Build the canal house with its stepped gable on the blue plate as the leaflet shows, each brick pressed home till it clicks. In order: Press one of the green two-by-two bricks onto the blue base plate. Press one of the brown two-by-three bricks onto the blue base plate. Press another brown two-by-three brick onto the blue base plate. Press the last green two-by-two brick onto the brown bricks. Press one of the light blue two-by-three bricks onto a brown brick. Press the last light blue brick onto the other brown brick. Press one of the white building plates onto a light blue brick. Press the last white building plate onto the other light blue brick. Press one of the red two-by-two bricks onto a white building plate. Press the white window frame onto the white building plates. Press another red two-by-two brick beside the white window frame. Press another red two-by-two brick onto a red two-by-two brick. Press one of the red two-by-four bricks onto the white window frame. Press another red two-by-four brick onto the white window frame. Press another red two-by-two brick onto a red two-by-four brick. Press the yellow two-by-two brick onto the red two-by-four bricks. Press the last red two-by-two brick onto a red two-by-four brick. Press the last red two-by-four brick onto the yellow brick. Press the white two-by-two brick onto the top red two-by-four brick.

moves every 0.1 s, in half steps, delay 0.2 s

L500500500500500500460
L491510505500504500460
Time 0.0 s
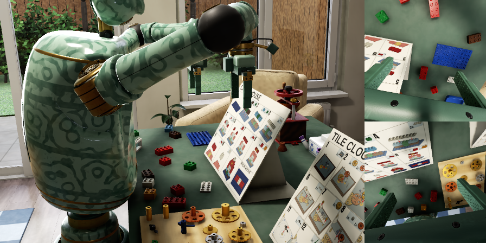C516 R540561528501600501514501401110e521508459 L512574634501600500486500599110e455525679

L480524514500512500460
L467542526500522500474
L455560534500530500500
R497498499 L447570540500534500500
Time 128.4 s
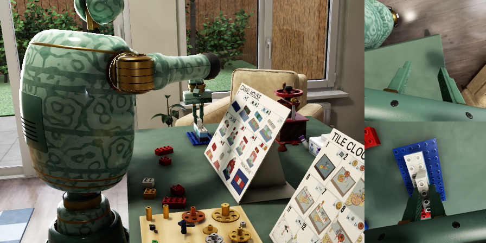C516 R515614668501600501401501483029e521546597 L442603700500600500530500595048e370549707

hold
R500494500
R500474500
R500450496500502500516
R505442481502508499500
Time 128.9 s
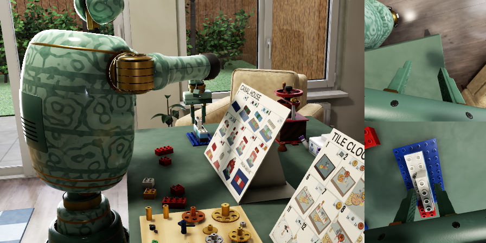C516 R515614668501600501401501483033e521545597 L442603700500600500530500595048e370549707

R516442464502514499500
R527442442501518502500
R532442426501522502500
R534444416500524500500
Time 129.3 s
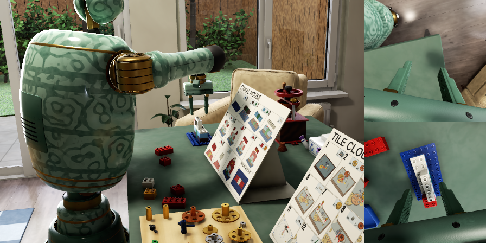C516 R517601663501600502400501491049e529537589 L442603700500600500530500595048e370549707

R537446413500524500500
R537446413501524502500e542476413
R537446413501524502500e535478412
R538448415498524501500e527476413
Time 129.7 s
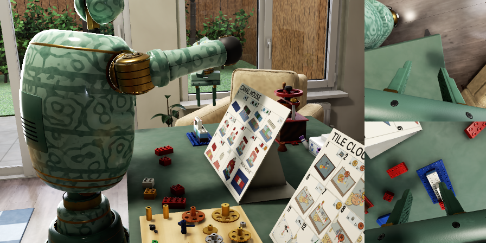C516 R525589644502600504400501509049e540530570 L442603700500600500530500595048e370549707

R538446415498524501500
R537446413500524500500
R538446410500526500500
R537448411500524500500
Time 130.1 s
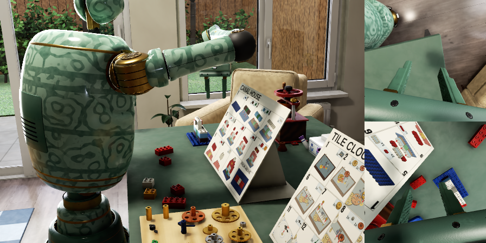C516 R533577626502600505404501526049e544525550 L442603700500600500530500595048e370549707

R537448413500524500500
R539452412500524500500
R541458407500524500500
R541466405498524501500
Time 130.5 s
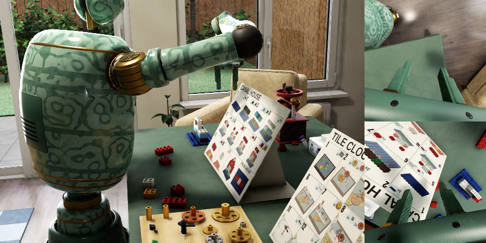C516 R541566606503600506410500544049e544521530 L442603700500600500530500595048e370549707

R543472404498524501500
R544480402499524498500
R541488401499524498500
R543492400499524498500
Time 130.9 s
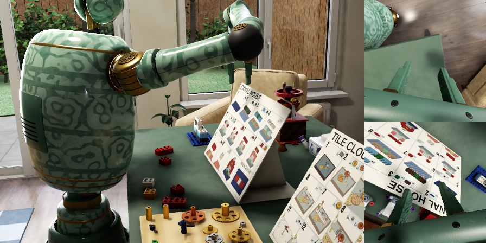C516 R550559586504600506420500559049e539522511 L442603700500600500530500595048e370549707

R545496399499524498500
R545498399499524498500
R544500397500524500500
R544500397500524500500
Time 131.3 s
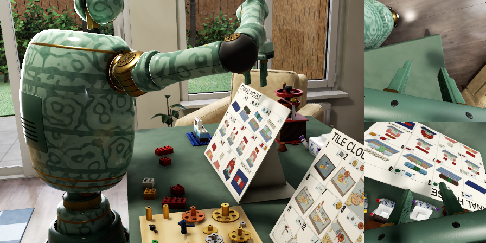C516 R559558564506600506432500573049e532528495 L442603700500600500530500595048e370549707

R545500399499524498500
R543500400497524499500
R542500398497524499500
R542500398499524498500
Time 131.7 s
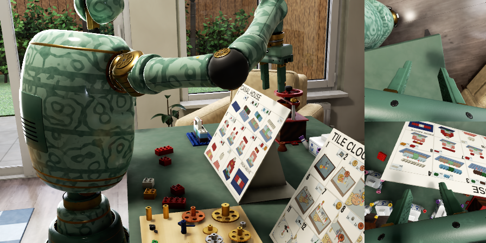C516 R568558542508600506446499584049e526535486 L442603700500600500530500595048e370549707

R543502400499524498500
R544512402499524498500
R540528408497524499500
R535550418497524499500
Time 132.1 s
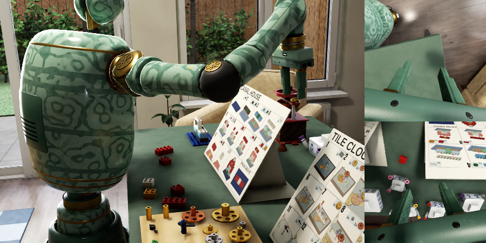C516 R577558521509599505462499592049e521540481 L442603700500600500530500595048e370549707

R527568436499522496500e475516480 Le500502500
R518586457499522496500
R511600472499524496500
R506606487499524498500
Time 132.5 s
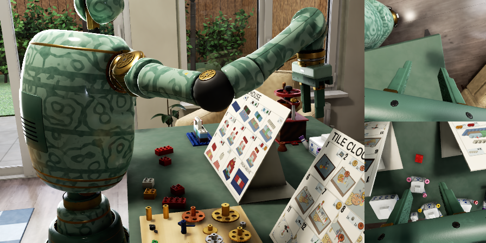C516 R584570505511599503479500598049e516544477 L442603700500600500530500595048e370549707

R502608493499524498500e481526490
R499606496499524496500e484528493
R499608496500524496500e490524495
R499606498501524497500e497506499
